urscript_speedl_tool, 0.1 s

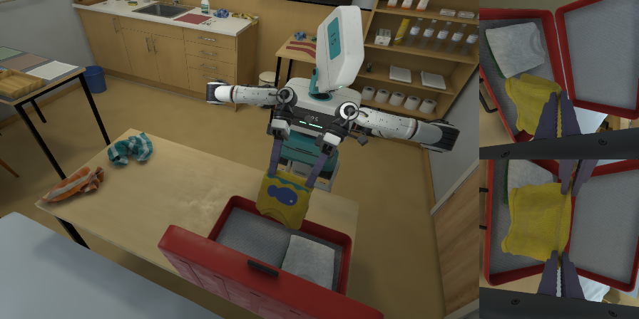R 131 636 622, -18 70 -69, -31 -71 -63, 7. L 247 635 566, -42 70 -57, -31 -71 -63, 7. Base. Camera 968, 2 69 73, 100 -3 0

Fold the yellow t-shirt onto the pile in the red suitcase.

speedl(in_tool([0.003, -0.001, 0.002, 0.00, 0.00, 0.00]), a=5) # right
rq_move(246) # right
speedl(in_tool([0.003, -0.001, -0.001, 0.00, 0.00, 0.00]), a=5) # left
rq_move(243) # left
set_base([0.000, 0.000, -0.03])
